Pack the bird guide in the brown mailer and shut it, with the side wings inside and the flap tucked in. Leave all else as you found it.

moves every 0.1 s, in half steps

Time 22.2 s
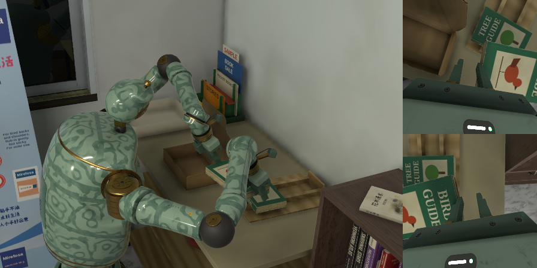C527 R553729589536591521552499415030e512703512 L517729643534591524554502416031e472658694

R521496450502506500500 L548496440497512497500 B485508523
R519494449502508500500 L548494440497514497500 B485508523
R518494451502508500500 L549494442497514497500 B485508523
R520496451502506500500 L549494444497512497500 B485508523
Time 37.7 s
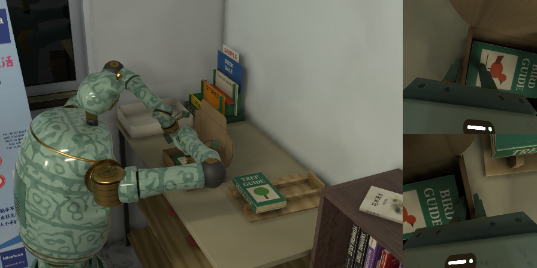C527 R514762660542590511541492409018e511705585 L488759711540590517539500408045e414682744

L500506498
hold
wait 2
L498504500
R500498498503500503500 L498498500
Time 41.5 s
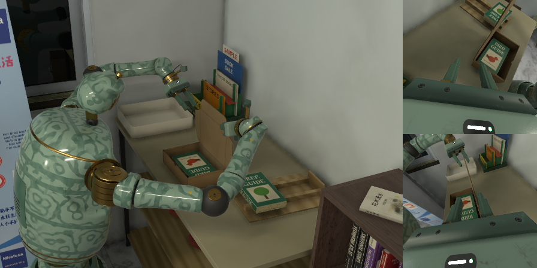C527 R529703663467538586594504534035e512713561 L493720739558566452436499423044e391691753

R512496509509486496500 L511492507499510496500
R503496503505492497500 L504494501499506498500
hold
hold
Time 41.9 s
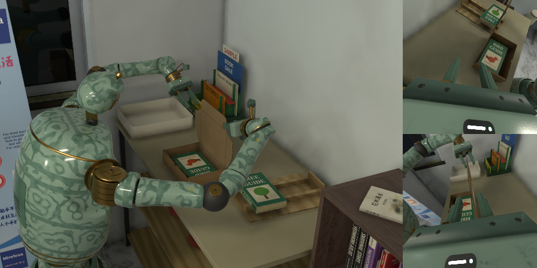C527 R531703665460534585590500543035e512713566 L496719740556563446431500428044e395692753

L498498500
hold
hold
R500500498
hold
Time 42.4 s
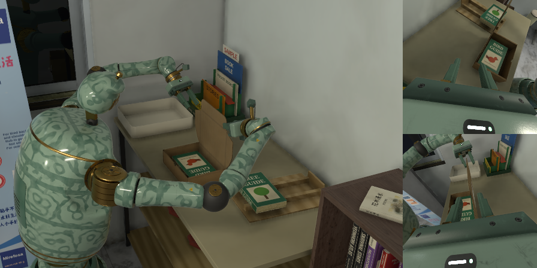C527 R531703665460534585590500543035e512713565 L495719740556563447431500428044e394692753

hold
hold
R493504513 L514500501502500500500
R487512528 L530502503501504502500
R479520544 L544506499501508502500
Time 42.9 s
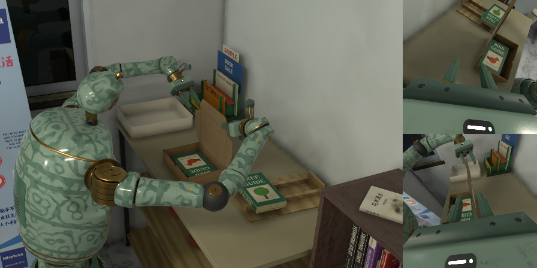C527 R530704667460534585590500543035e512714567 L498719740555564446430500429044e398691752

R474524553498500501500 L548508489500510502500
R469522558 L539506475500514500500
R472520553500502500500 L527506466500514500500
R482512532 L513504474500510500500
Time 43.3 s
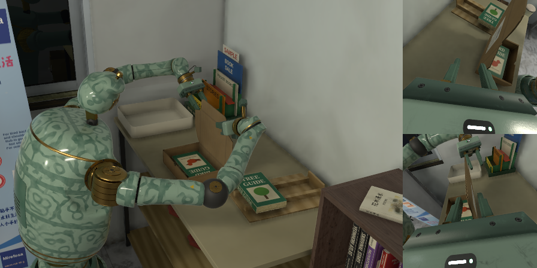C527 R525709679460535585591501542035e512716574 L507721736549565441424500436044e410692748

hold
hold
R499498498500500500465
hold
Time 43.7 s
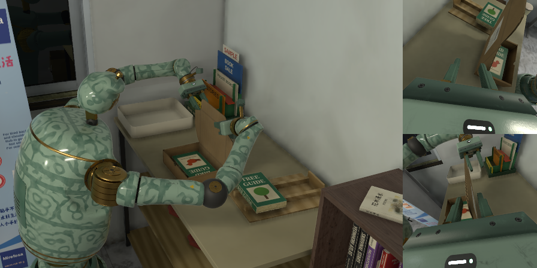C527 R524710680460535585591501542021e512717575 L507721735548564441422500437044e411692748

hold
hold
L497498497500502500500
L486498490500510500500
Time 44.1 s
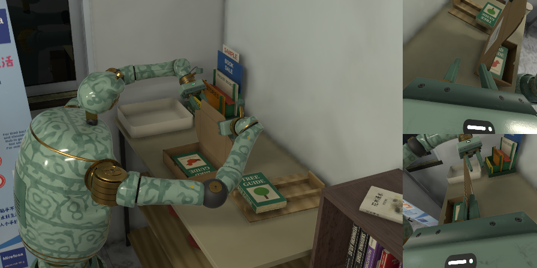C527 R524710680460535585591501542002e512717575 L507721735547564440422499438044e411692748

L473498483500520500500
L469498476500524500500
L470498470500524500500
L478498466500520500500
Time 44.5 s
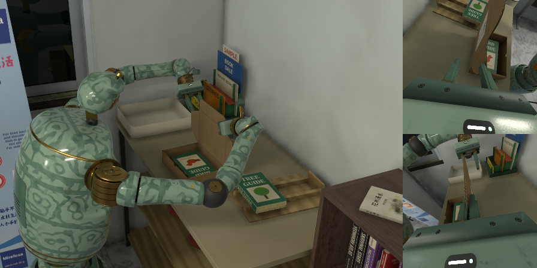C527 R523710680459535584590501543002e512717575 L501721730537565433413500451044e411692748

R502498500 L485498461500516500500
L492498459500512500500
L496498458
L502498457e500492500
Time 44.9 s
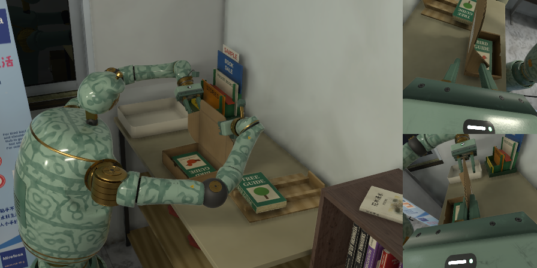C527 R524710680459535585590501543002e512717575 L500721723532565431410500457044e411692748

L508498459
L516498459
L520498460500500500490
L526498463
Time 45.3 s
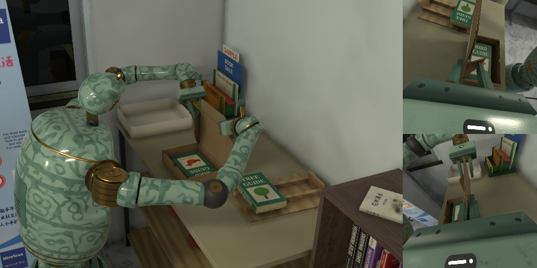C527 R524710680460535585591501542002e512717575 L503721715532565431409499458034e413690747

L530496470
L522484477
L514468479
L507458481
